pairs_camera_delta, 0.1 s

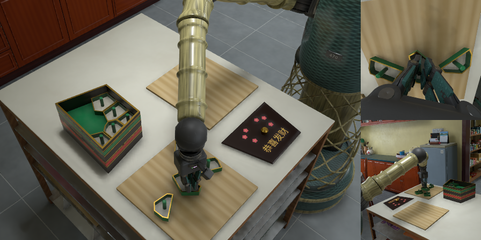R 28 189 1157, 0 66 75, -91 30 -27, 11. Base. Camera 1049, 0 -67 -74

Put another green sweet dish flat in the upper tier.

position x=-1 y=-26 z=-27 grip=-11 | base forward=+0 left=+0 turn_left=+0.0
